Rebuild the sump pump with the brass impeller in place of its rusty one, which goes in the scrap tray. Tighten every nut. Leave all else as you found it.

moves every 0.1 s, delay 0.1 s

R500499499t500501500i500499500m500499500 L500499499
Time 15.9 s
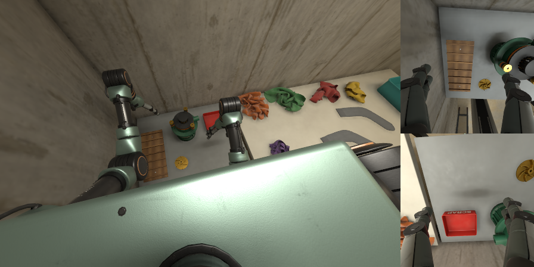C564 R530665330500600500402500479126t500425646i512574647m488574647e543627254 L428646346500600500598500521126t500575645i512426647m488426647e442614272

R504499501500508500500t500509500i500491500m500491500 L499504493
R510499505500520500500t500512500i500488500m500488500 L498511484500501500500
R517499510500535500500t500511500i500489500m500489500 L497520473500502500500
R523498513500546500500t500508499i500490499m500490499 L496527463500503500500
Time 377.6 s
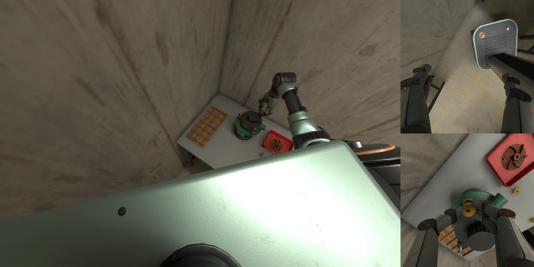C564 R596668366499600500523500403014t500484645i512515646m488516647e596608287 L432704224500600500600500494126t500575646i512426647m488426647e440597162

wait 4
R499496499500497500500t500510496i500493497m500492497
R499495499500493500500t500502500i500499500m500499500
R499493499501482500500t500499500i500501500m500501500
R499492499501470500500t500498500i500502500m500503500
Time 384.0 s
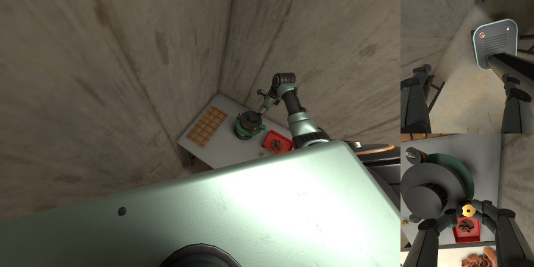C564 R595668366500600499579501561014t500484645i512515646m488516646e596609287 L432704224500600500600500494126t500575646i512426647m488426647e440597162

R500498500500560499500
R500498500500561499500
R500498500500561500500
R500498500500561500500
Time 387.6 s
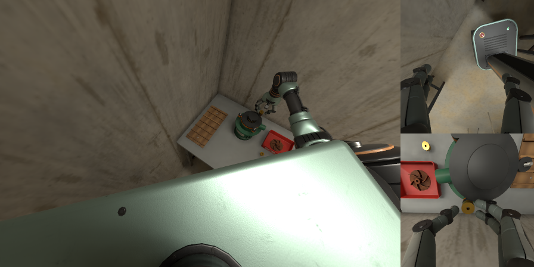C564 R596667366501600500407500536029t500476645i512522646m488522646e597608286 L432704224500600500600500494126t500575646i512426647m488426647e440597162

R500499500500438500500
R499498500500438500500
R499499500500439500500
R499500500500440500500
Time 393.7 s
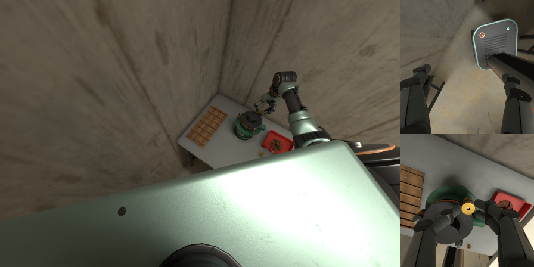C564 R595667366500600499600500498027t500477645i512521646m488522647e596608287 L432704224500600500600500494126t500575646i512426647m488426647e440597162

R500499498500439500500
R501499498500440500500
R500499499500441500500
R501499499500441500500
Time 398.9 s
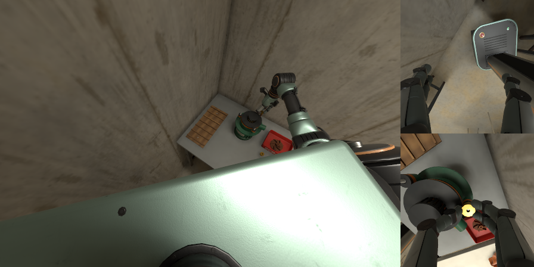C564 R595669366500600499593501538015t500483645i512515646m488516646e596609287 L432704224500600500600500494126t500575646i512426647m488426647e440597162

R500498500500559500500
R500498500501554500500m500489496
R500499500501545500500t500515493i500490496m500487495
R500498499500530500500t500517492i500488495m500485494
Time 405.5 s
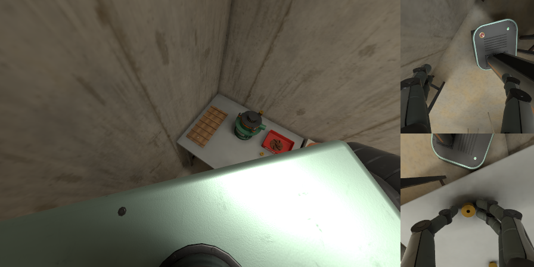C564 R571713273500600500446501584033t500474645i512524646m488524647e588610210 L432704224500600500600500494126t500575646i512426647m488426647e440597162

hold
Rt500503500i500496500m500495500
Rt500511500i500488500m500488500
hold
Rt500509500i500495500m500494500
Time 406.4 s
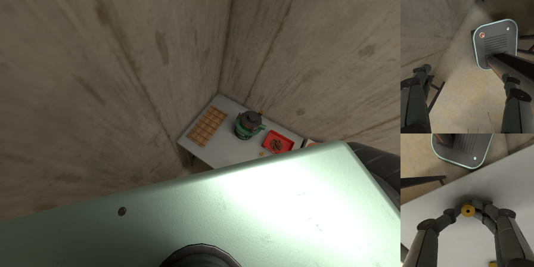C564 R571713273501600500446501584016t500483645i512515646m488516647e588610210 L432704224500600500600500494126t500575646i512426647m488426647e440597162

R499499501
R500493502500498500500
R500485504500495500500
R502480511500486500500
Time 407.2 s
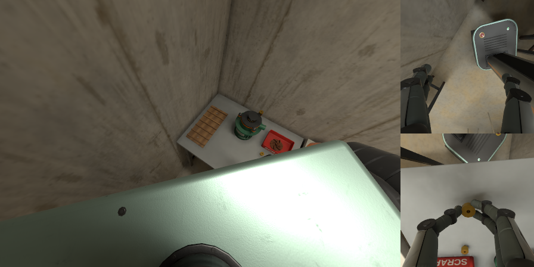C564 R573701283500600500416500554014t500484645i512514646m488516647e595608215 L432704224500600500600500494126t500575646i512426647m488426647e440597163

R505460544500447500500
R505457545500444500500
R505458544500444500500
R505460544500446500500
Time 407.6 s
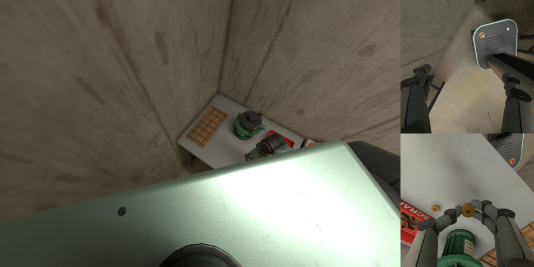C564 R576682303500600501404500472014t500484645i512514646m488516647e611605234 L432704224500600500600500494126t500575646i512426647m488426647e440597162

R505462546500446500500
R506464547500446500500
R507464548500445500500
R507466547500447500500
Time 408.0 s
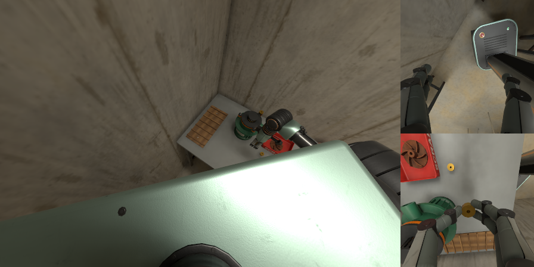C564 R579667322499600500451500413014t500484645i512514646m488516647e616602252 L432704224500600500600500494126t500575646i512426647m488426647e440597162

R506469545500450500500
R505475538500458500500
R504483528501468500500
R502495516501480499500
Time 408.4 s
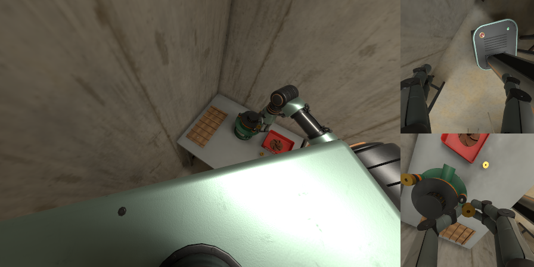C564 R581657338499600500508500400014t500484645i512514646m488516647e613604265 L432704224500600500600500494126t500575646i512426647m488426647e440597162

R500504506
R499505500500498500500
R500502499
hold
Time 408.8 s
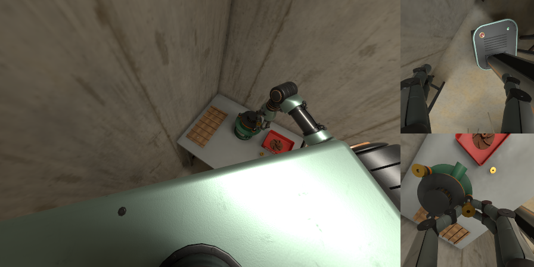C564 R582658340499600500516500401014t500484645i512514646m488516647e611606266 L432704224500600500600500494126t500575646i512426647m488426647e440597162

hold
hold
hold
R499499499
hold
hold
R499499499
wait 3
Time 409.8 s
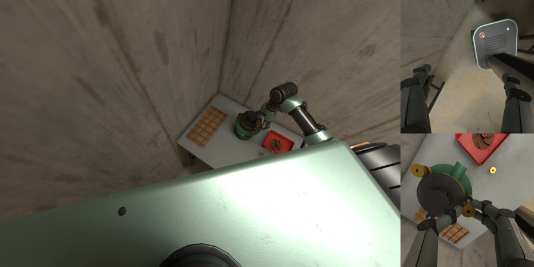C564 R582658339499600500516500401014t500484645i512514646m488516647e611606266 L432704224500600500600500494126t500575646i512426647m488426647e440597162

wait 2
R499504499
R499510499
R498514499
R498513499
R498511499
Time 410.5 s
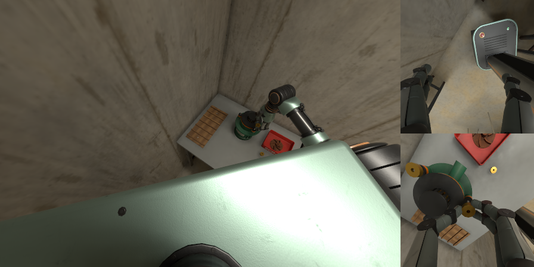C564 R581662339499600500516500401014t500484645i512514646m488516647e609608265 L432704224500600500600500494126t500575646i512426647m488426647e440597162

R498510499
R499508499
R500506500
R500505500
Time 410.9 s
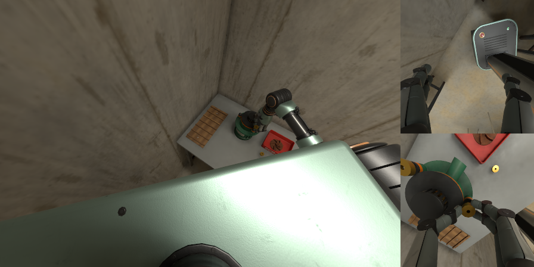C564 R581667339499600500516500401014t500484645i512514646m488516647e606611264 L432704224500600500600500494126t500575646i512426647m488426647e440597162

R499504500500501500500m500477489
R499503499500505499500
R500501500500512499500
R500500500501525500500
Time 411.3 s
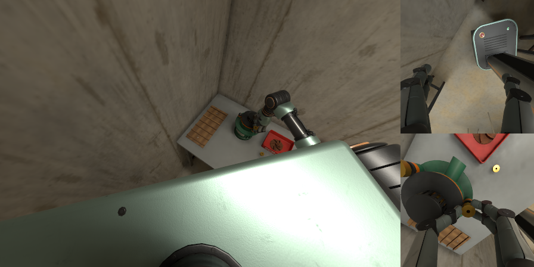C564 R581668339500600500511500401014t500484645i512514646m488515646e605612264 L432704224500600500600500494126t500575646i512426647m488426647e440597162

R500500500501537500500
R501500499500548500500
R501500499500554500500
R501500499500558500500
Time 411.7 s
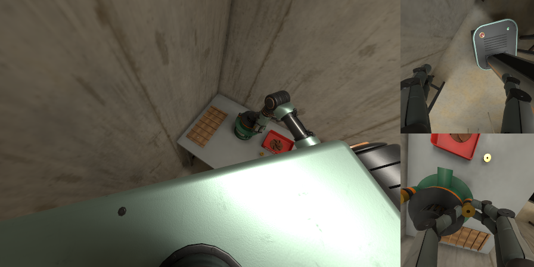C564 R581668339500600500457500410014t500484645i512514646m488515646e605611263 L432704224500600500600500494126t500575646i512426647m488426647e440597162

R501500499500559500500
R500500499500559500500
R500500499500559500500
R500500499500560500500
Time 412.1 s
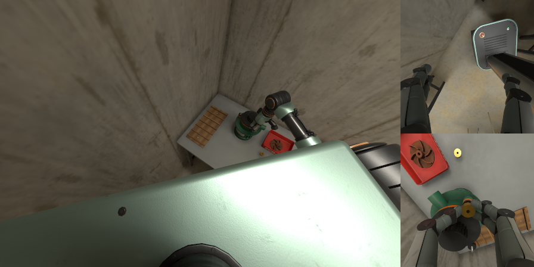C564 R581668339500600500408500460013t500484645i512514646m488515646e606611263 L432704224500600500600500494126t500575646i512426647m488426647e440597162

R500500499500559500500
R500500499500559499500
R500500499500559499500
R500500499500558500500
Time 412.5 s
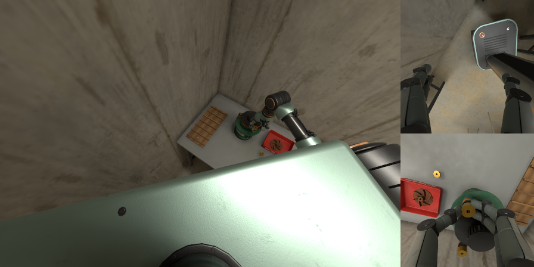C564 R581669339500600500409500542013t500484645i512514646m488515646e605611263 L432704224500600500600500494126t500575646i512426647m488426647e440597162

R499500499500559500500
R499500499500559500500
R499500499500560500500
R499500499500560500500
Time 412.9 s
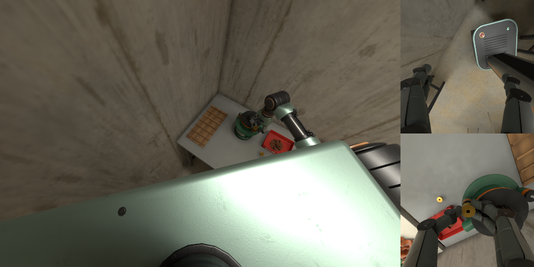C564 R581669338501600500468500595013t500484645i512514646m488515646e605612263 L432704224500600500600500494126t500575646i512426647m488426647e440597162

R499500500500560500500
R499500500500560500500
R499500500500559500500
R499500500500559500500
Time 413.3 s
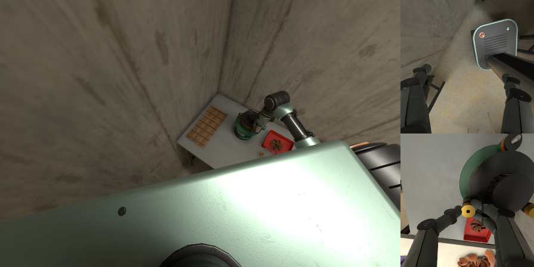C564 R581669338500600500557500582013t500484645i512514646m488515646e605612263 L432704224500600500600500494126t500575646i512426647m488426647e440597162

R499500500500560500500
R500500500500560500500
R500500500500560500500
R500500500500559500500
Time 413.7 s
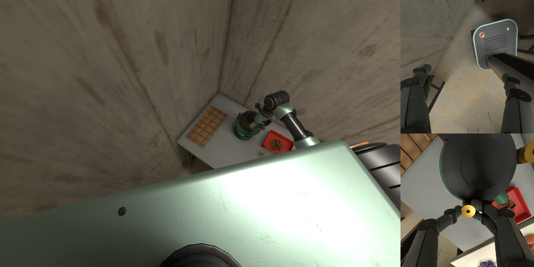C564 R581669339500600500599500513013t500484645i512514646m488515646e605612263 L432704224500600500600500494126t500575646i512426647m488426647e440597162

R500500500500558500500
R500500500500550500500
R500500500500539500500
R500500500500523500500
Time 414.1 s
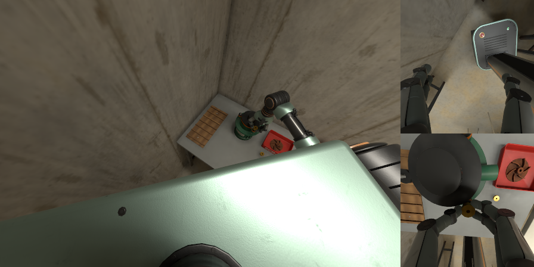C564 R581669339500600500585500447013t500484645i512514646m488515646e605612263 L432704224500600500600500494126t500575646i512426647m488426647e440597162

hold
hold
hold
R500498499500497500500t500513495i500490497m500488496
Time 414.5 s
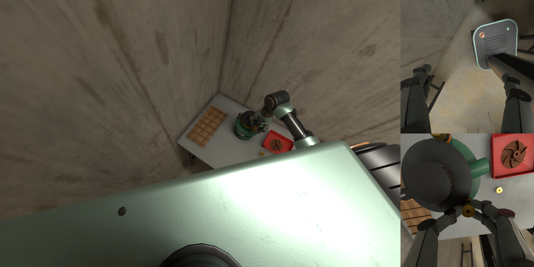C564 R581669339500600500572500431013t500484645i512514646m488515646e605612264 L432704224500600500600500494126t500575646i512426647m488426647e440597162

R500497499500493500500t500501500i500499500m500499500
R500495499500482500500t500499500i500501500m500501500
R499494499500470500500t500498500i500503500m500503500
R499495499500456500500t500497499i500503499m500503499
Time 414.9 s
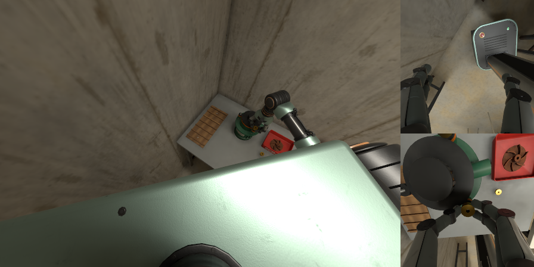C564 R581668339500600499583500444018t500481646i512516647m488517647e605611263 L432704224500600500600500494126t500575646i512426647m488426647e440597162

R499497499500446500500t500497499i500505499m500505499
R499498499500441500500t500496500i500505500
R500499499500439500500t500498500
R500499499500440500500
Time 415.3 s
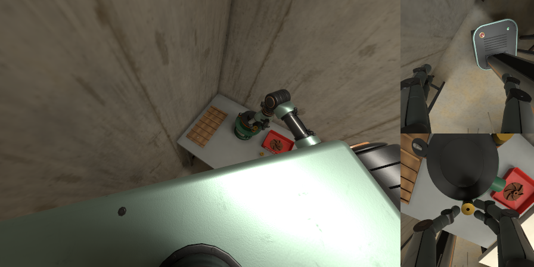C564 R581667339500600499600500506026t500478645i512520646m488521646e605611264 L432704224500600500600500494126t500575646i512426647m488426647e440597162

R500499499500439500500
R500499499500440500500
R501499499500439500500
R501499499500439500500
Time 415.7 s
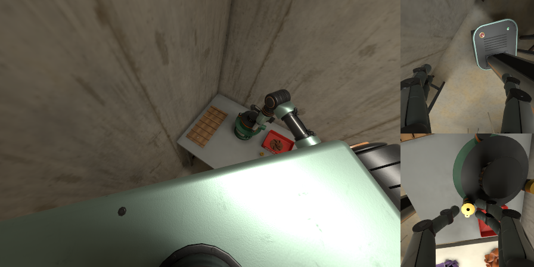C564 R581667338501600500553500585028t500477645i512523646m488522646e606611263 L432704224500600500600500494126t500575646i512426647m488426647e440597162

R500499499500440500500
R500499500499440500500
R500499500499439500500
R500499500500440500500
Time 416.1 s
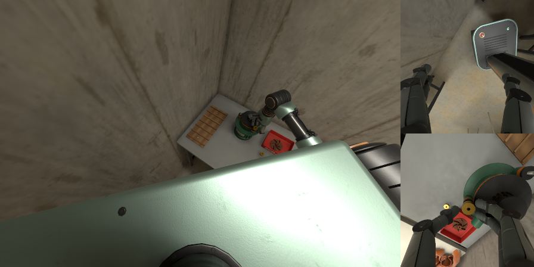C564 R581667338501600500472500596028t500477645i512523646m488522646e606611263 L432704224500600500600500494126t500575646i512426647m488426647e440597162

R501499500500440500500
R501499500500441500500
R500499501500440500500
R499499501500439500500
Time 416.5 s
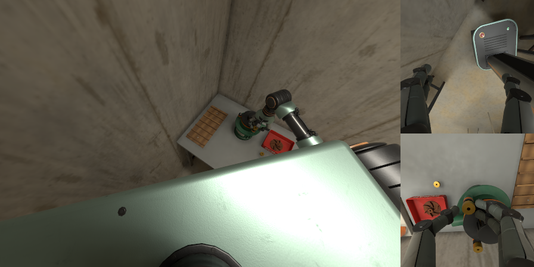C564 R582667338501600500415500552028t500477645i512523646m488522646e606610263 L432704224500600500600500494126t500575646i512426647m488426647e440597162

R499499501500440500500
R499499500500440500500
R500499500500440500500
R499499500500440500500
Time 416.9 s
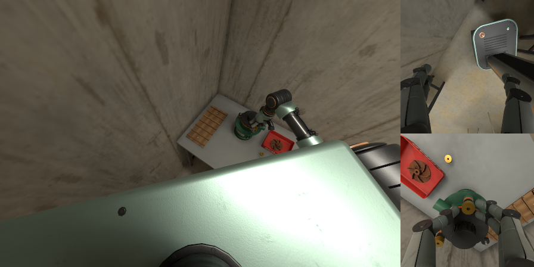C564 R581666339500600501405500470028t500477645i512523646m488522646e607610263 L432704224500600500600500494126t500575646i512426647m488426647e440597162

R499499500500440500500
R498500500500439500500
R499502500500442500500
R499503500500450500500
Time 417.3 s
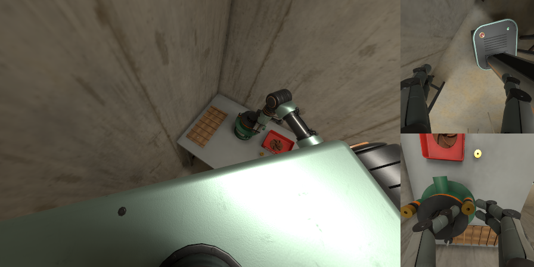C564 R581667339500600500470500405028t500477645i512523646m488522646e606611264 L432704224500600500600500494126t500575646i512426647m488426647e440597162

R499503500500461500500
R499502500500478500500
R499500499500492500500
hold
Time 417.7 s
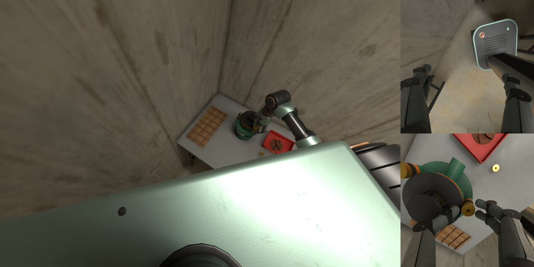C564 R581668339499600500515500401028t500477645i512523646m488522646e605611264 L432704224500600500600500494126t500575646i512426647m488426647e440597162

R500499499
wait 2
R500499500500501500500t500504500i500495500m500496500
R500499500500502500500
R499499500500505500500
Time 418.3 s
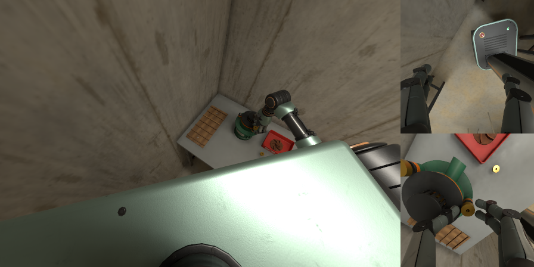C564 R581668339499600500515500401027t500478645i512522646m488522646e605611264 L432704224500600500600500494126t500575646i512426647m488426647e440597162

R499500500500509500500t500504500i500495500m500496500
R500500500500519500500i500496500
R500499499500530499500t500504500m500499500
R501499499500544499500t500504499i500496499m500497499
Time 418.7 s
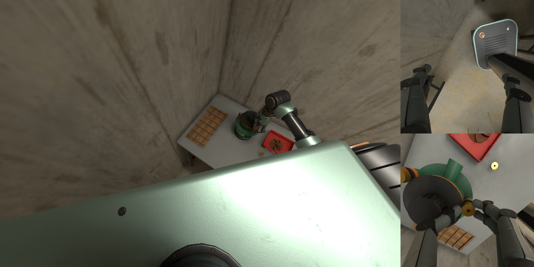C564 R581668339499600500501500400018t500482645i512517647m488518646e605611264 L432704224500600500600500494126t500575646i512426647m488426647e440597162

R500499499500553500500t500510496i500493497m500492497
R500499499500559500500t500515493i500489495m500488495
R500499499500561500500i500489495m500488496
R500499499500560500500t500515494i500488496m500488496
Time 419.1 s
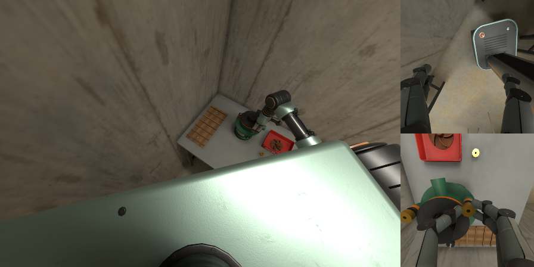C564 R581668339500600500437500423015t500484645i512515646m488517646e606611263 L432704224500600500600500494126t500575646i512426647m488426647e440597162

R500499499501560500500t500515494
R499499499500559499500
R499499499500560500500
R499499499500560500500
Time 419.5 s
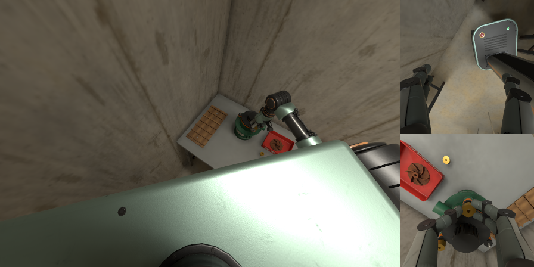C564 R582668339500600500400500496014t500484645i512515646m488516646e606611263 L432704224500600500600500494126t500575646i512426647m488426647e440597162

R499499499500559500500
R499499499500560500500
R499499500500560500500
R499499500500560500500
